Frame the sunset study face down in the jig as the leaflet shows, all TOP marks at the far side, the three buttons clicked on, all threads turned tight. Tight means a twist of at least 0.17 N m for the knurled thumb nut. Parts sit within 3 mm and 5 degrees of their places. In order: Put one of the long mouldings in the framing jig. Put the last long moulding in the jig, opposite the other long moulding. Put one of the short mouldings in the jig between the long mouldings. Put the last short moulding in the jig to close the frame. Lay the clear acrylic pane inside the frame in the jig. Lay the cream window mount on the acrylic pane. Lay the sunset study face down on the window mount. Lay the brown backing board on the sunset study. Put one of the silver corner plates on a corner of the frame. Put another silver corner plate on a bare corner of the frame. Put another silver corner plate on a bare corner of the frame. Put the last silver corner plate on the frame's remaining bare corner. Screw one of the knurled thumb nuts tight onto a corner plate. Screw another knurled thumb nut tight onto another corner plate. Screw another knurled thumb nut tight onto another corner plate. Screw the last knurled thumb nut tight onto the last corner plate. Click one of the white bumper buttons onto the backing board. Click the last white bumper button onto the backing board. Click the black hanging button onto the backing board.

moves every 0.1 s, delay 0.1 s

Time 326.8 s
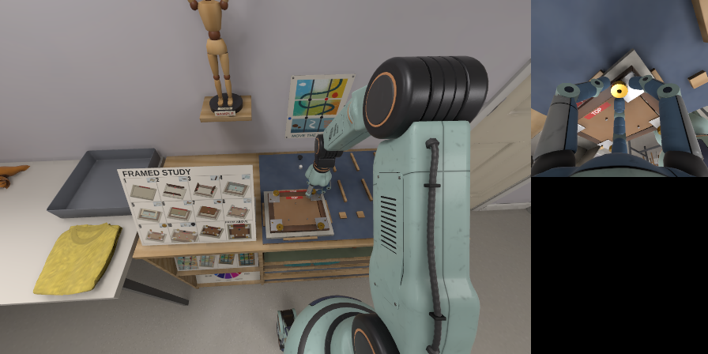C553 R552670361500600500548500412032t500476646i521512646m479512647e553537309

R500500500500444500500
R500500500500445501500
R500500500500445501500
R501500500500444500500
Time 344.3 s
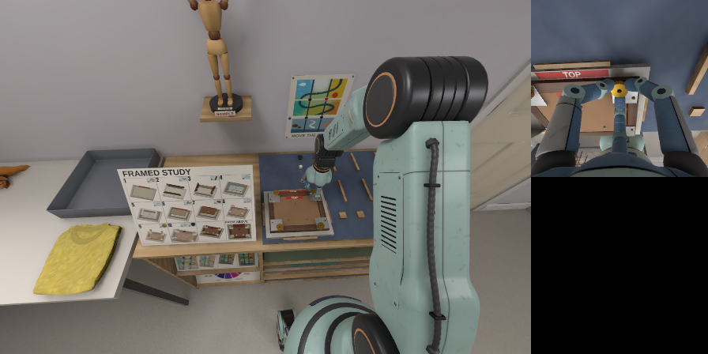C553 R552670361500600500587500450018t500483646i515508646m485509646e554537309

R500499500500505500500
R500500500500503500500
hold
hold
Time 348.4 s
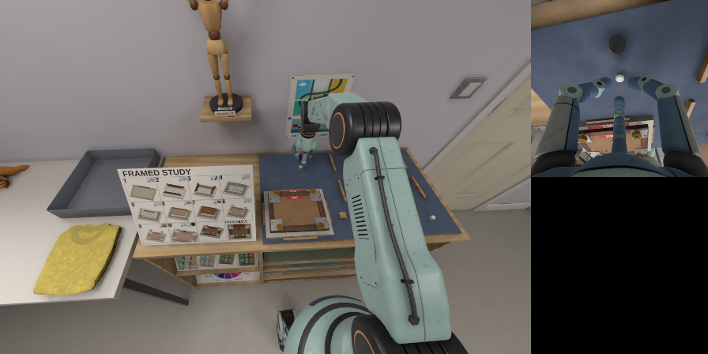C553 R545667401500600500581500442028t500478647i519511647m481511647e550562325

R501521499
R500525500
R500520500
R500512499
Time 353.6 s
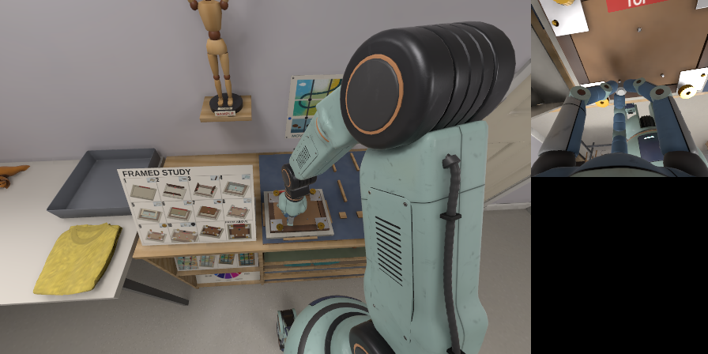C553 R525666330500600500581500442011t500489646i513508646m488507647e539525295

R498510502t500512493i484490490m516492490
R499510502
R500507501t500512494
R500505500
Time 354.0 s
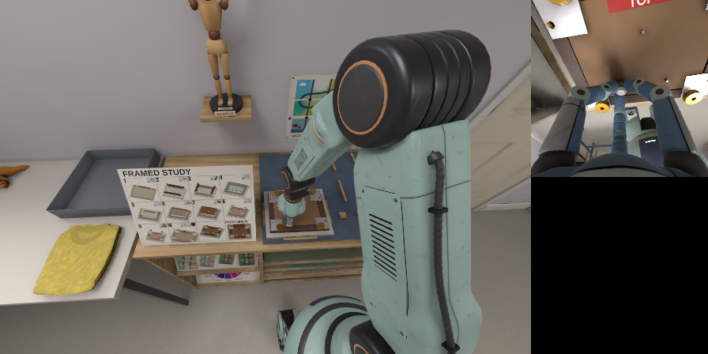C553 R525670331500600500581500442010t500489646i513507646m489507646e538528297

R500505500
R500505500
R500504500
R500504500
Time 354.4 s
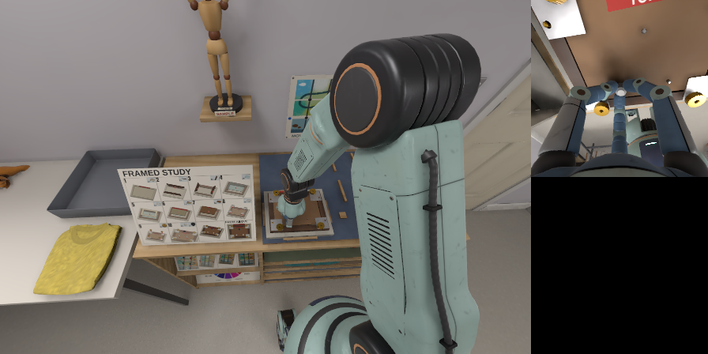C553 R525671331500600500581500442010t500489646i513507646m489507646e537529299

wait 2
R500501501t500506497i492495496m508496496
R500498500t500499500i499500500m501500500
R500498500t500498500i502501500m498501500
Rt500496500i503502500m497502500
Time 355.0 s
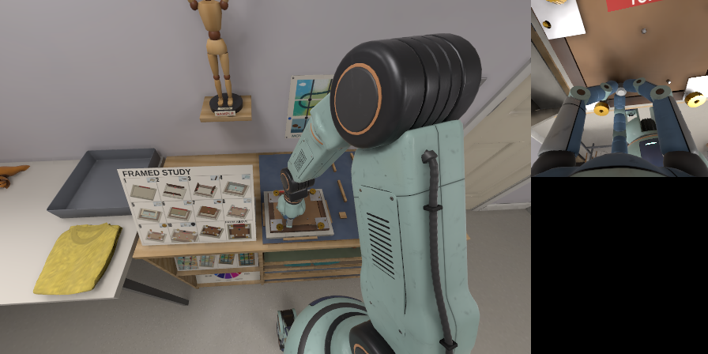C553 R525671331500600500581500442012t500488646i514508646m488507646e538528298

Rt500493500i505503500m495503500
hold
Ri501501500m498501500
R500493500m499500500
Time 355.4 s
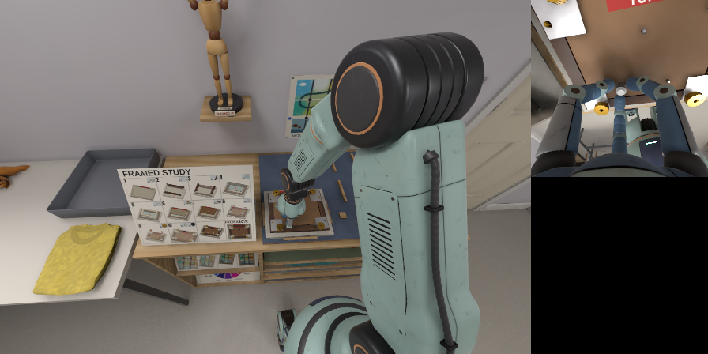C553 R525671331500600500581500442023t500482646i518510646m484510646e538528298

R501485500t500497500i501500500m498501500
R509480500
R520479501t500498500
R534485502
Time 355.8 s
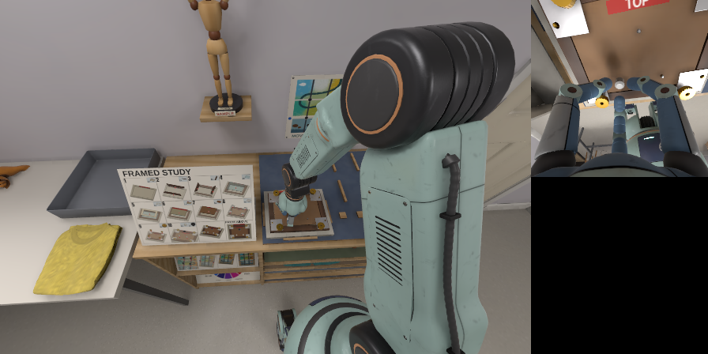C553 R527664331500600500581500442027t500478647i519511646m481511646e542523292

R547494502
R556499503
R563500503
R566500502
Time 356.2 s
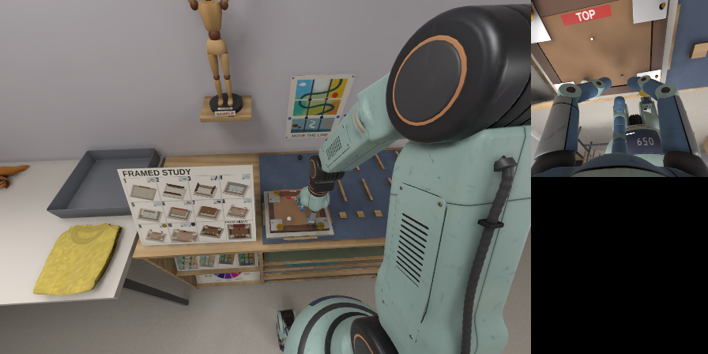C553 R549661332499600500581501442028t500478647i519511647m481511646e554521292

R567500502
R566501503
R567501503
R567500503500500499500
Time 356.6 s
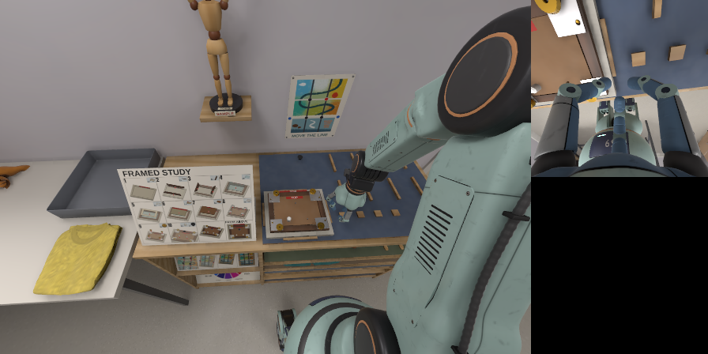C553 R574661333499600500581501442028t500478647i519511647m481511646e565522292

R567500504
R567501503
R567501503
R567500504
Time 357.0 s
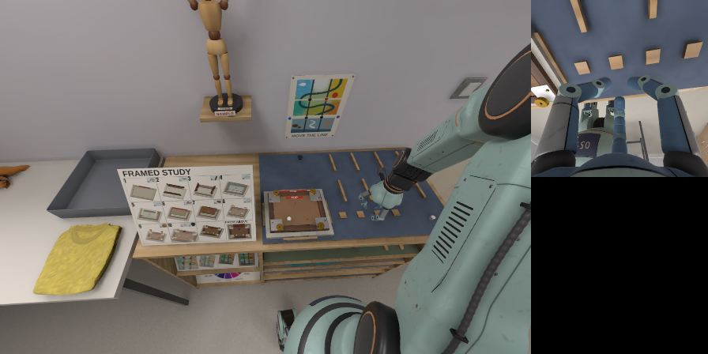C553 R604661335499600500581501442028t500478647i519511647m481511646e580526293

R566500504
R566500503
R567501503
R565501503
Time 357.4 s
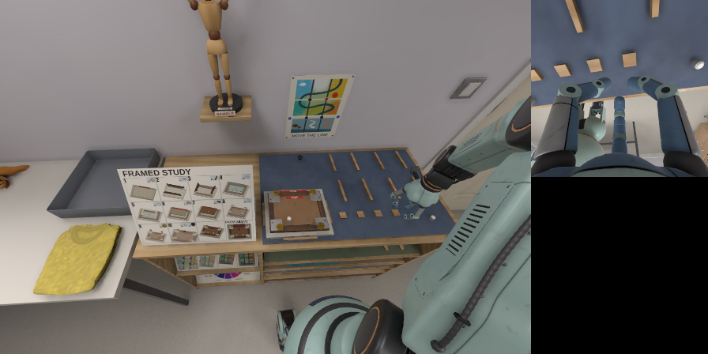C553 R633661336499600500581500442028t500478647i519511647m481511646e595533293

R562500503
R553502503
R542506502
R527510501
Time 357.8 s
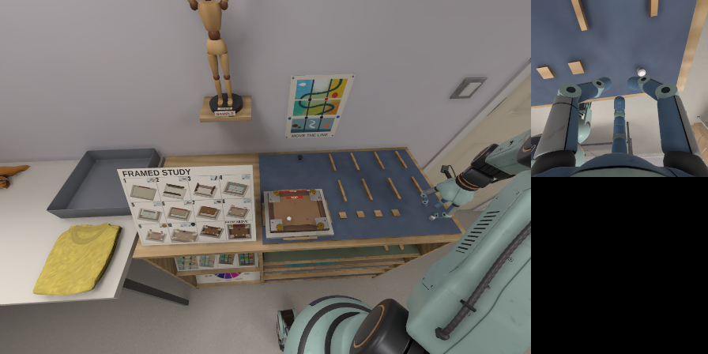C553 R662662337499600499581500442028t500478647i519511647m481511646e611547294

R513514501
R504511501
R501505500
R500501500
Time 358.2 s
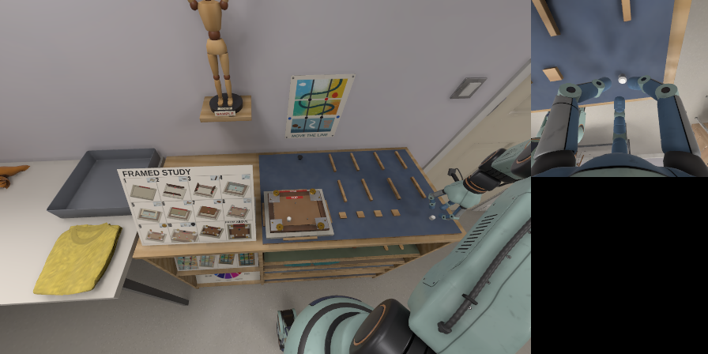C553 R667666338500600499581500442028t500478647i519511647m481511646e614551294

hold
hold
R500504499
R501509497
R503516496
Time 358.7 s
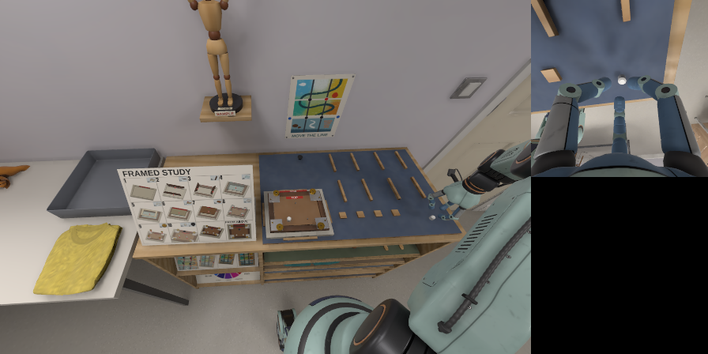C553 R668668337500600500581500442028t500478647i519511647m481511646e614551295

R503521496
R502520497
R501514498
R500508499
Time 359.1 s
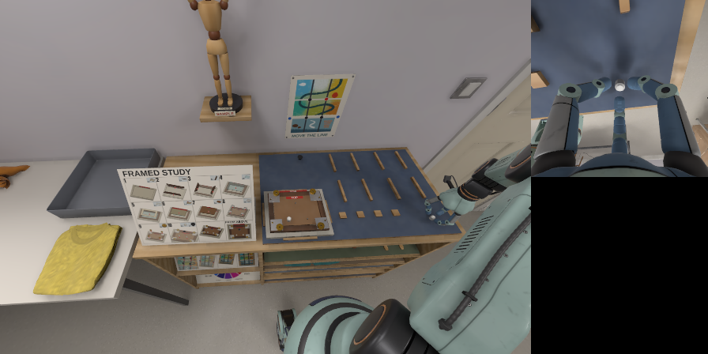C553 R668676336500600500581500442028t500478647i519511647m481511646e617556296

R500503500
hold
Rt500502500i498499500m502499500
Rt500505500i496498500m504498500
Ri496498500
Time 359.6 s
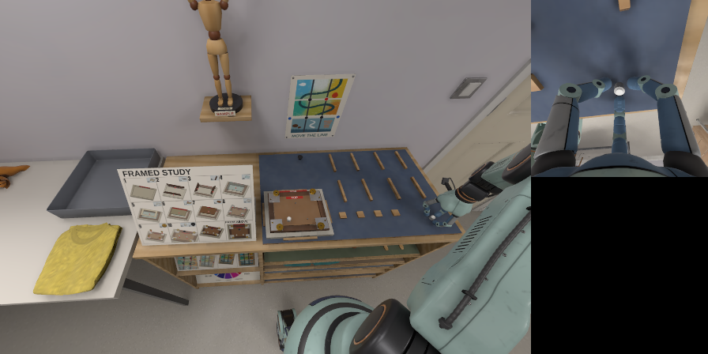C553 R669677336500600500581500442026t500479647i519510647m482511647e617557296

Rt500505500i495498500m504497500
Rt500505500i495498500m504497500
Rt500505500i495498500m504497500
Rt500505500i495497500m504498500
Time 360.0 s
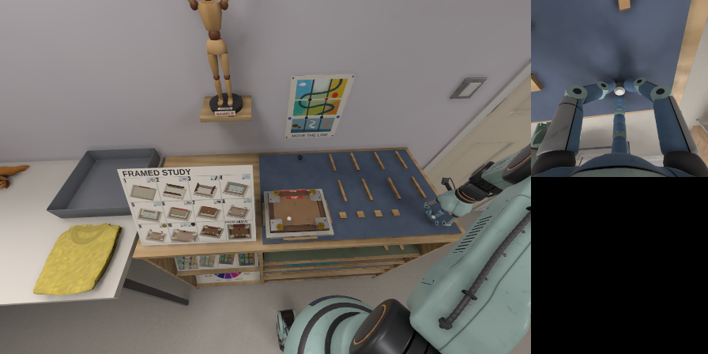C553 R669677336500600500581500442015t500485647i513508647m486508647e617557296

Rt500501499i498499499m502499499
Rt500504498i494496497m506497497
Rt500507496i491494494m510494494
Rt500509495i489493493m511494493
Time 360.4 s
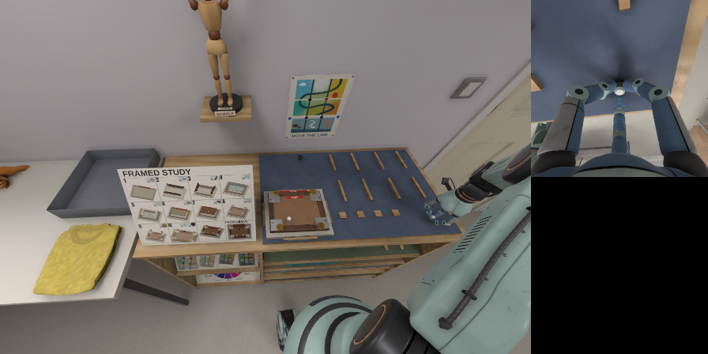C553 R669677336500600500581500442012t500486647i512507647m487507647e617557296

Ri489494494m511494494
Rt500508496
hold
hold
R500491500
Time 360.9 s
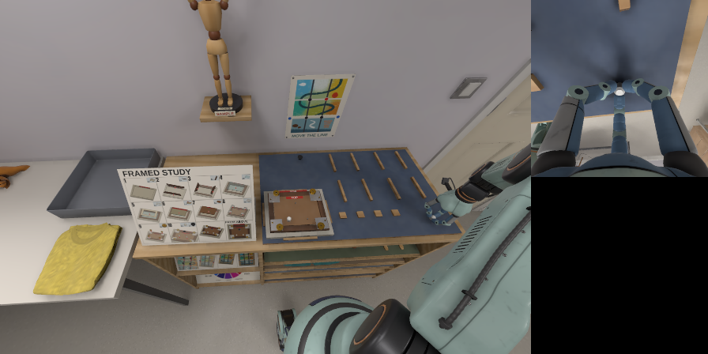C553 R669677336500600500581500442011t500487646i512507646m488507646e617557296

R499481500
R492471499
R483468499
R469476500
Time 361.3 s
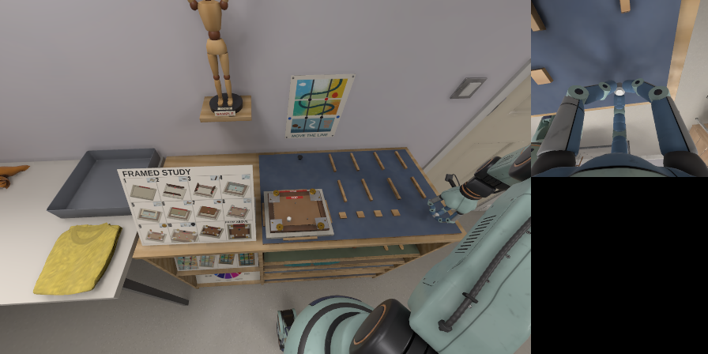C553 R667670336500600500581500442011t500487646i512507646m488507646e614551294

R455489499
R443497499
R436500498
R433500498
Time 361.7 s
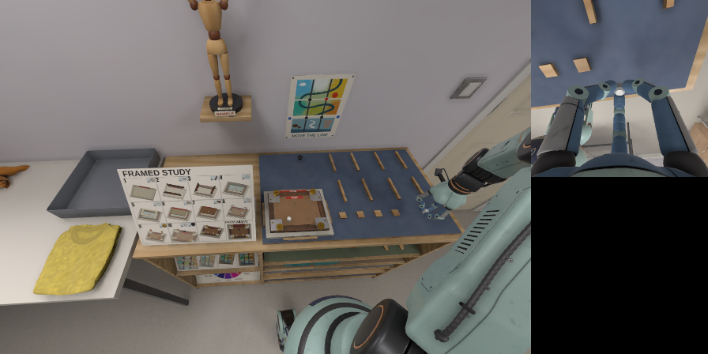C553 R649663335501600500581499442011t500487646i512507646m488507646e603539293

R434499498
R434500498
R434500498
R433500498
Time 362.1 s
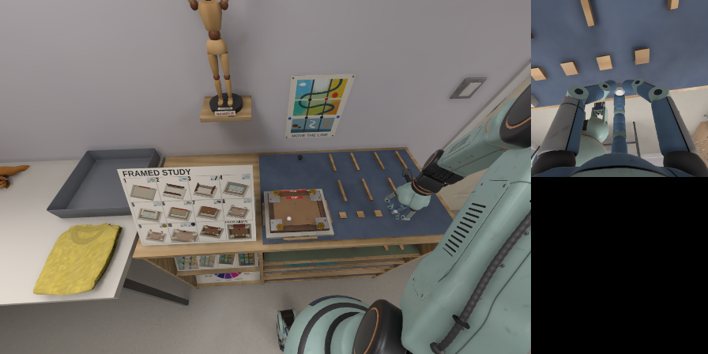C553 R616663334501600500581499442011t500487646i512507646m488507646e584528294

R433500498
R434500499
R434500499
R434500498
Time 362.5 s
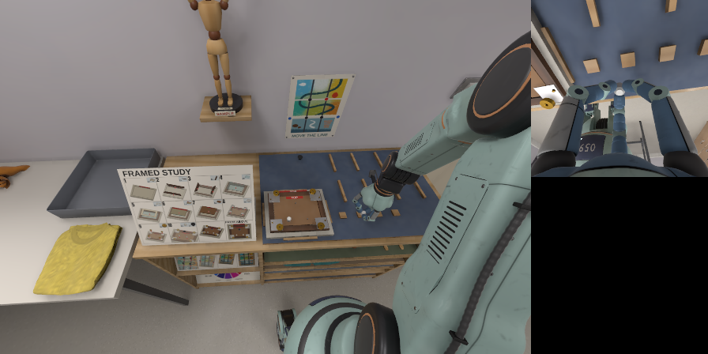C553 R587663333501600500581499442011t500487646i512507646m488507646e569524294

R434500499
R435501499
R439500499
R450500499
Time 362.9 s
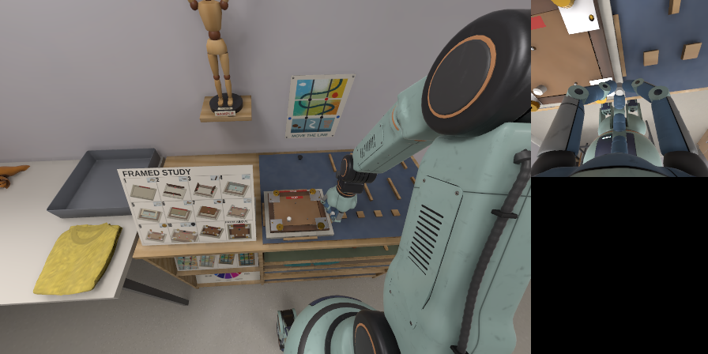C553 R561663332501600500581499442011t500487646i512507646m488507646e558523293

R462501500
R477506501
R489510501
R496507500
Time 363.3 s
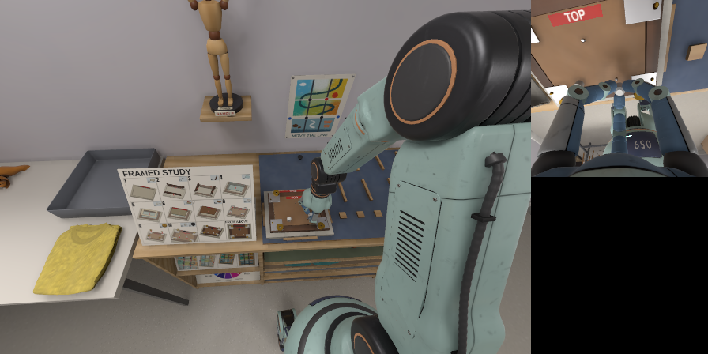C553 R544664332501600500581500442011t500487646i512507646m488507646e549523294

hold
R500500500
hold
R500501500t500509496i487494493m512492493
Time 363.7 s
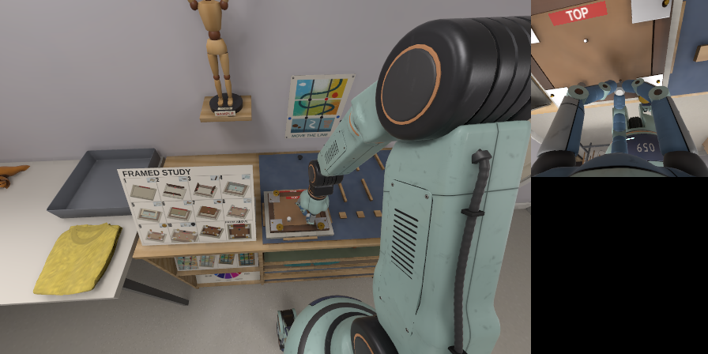C553 R543666332500600500581500442011t500487646i512507646m488507646e549524295

R501506500t500511494i485492490m515491491
R501511500t500512494i484492490
R501510500
R501507500i486492491
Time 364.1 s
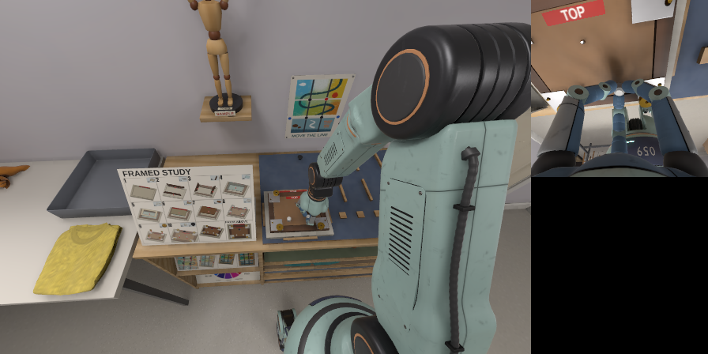C553 R543669332500600500581500442010t500487646i511507646m487506646e548526297

R500505500
R500505500
R500504500
R500505500
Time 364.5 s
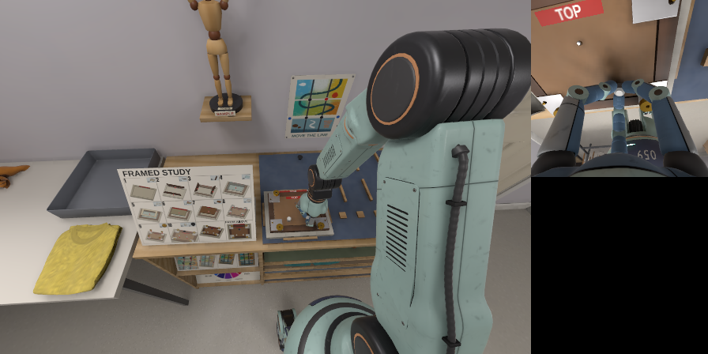C553 R543671332500600500581500442010t500487646i511507645m487506646e548528299

hold
hold
R500501500t500510495i487492493m514492492
R500498500t500505498i494496497m507496497
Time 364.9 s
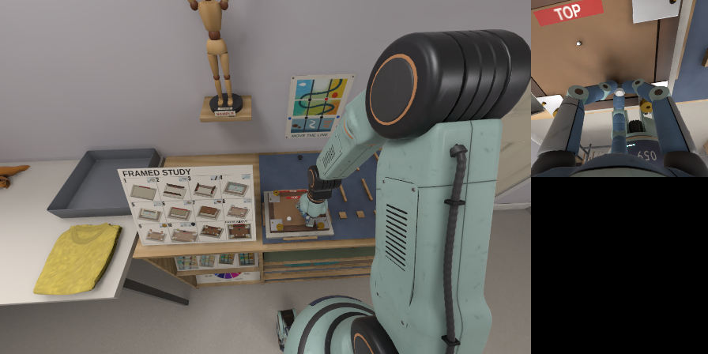C553 R543671332500600500581500442010t500488646i511507645m488506646e548528300

R500498500t500499500i501500500m499500500
Rt500498500i502501500m498501500
Rt500496500i503502500m497502500
hold
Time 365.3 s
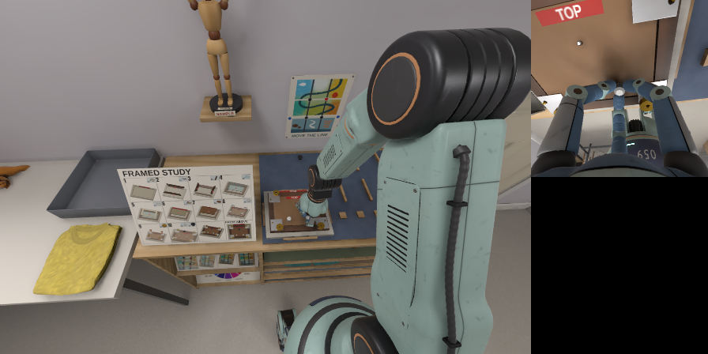C553 R543671332500600500581500442015t500485646i513508646m486507646e548527299

hold
R500491500t500498500i502501500m499501500
R500482502500499500500t500494500i506503500m495503500
R500479511500494500500t500491500i508504500m493505500
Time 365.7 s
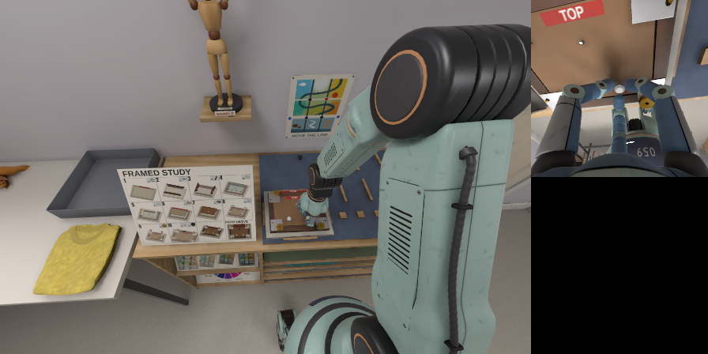C553 R543668332500600500581500442020t500482646i515509646m484509646e548526298

R500480523500487500500
R500487538500480500500
R500496549500474500500
R501501558500469500500
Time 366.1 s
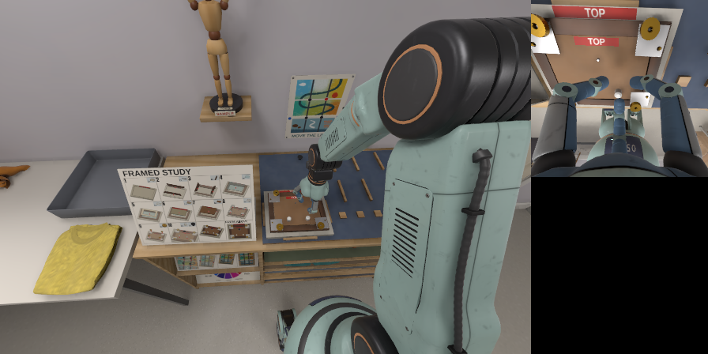C553 R543661345500600500593500463036t500474646i522513646m477513646e549524296

R501501564500466500500
R500500566500465500500
R500500565501465501500
R501500565501464501500
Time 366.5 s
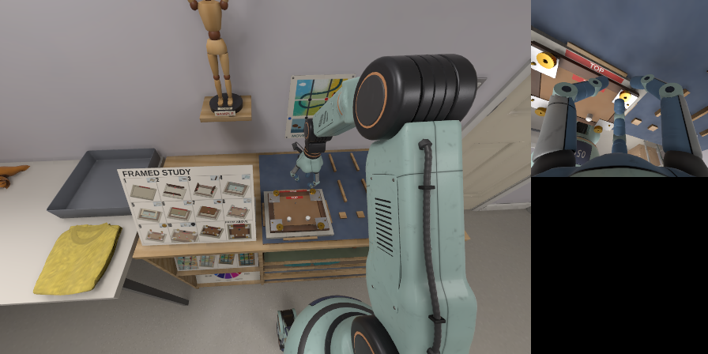C553 R543661372500600499599500513037t500474646i523513646m477513646e549536308

R501500566501464500500
R500500564502466500500
R500500560502468501500
R500501551501473501500
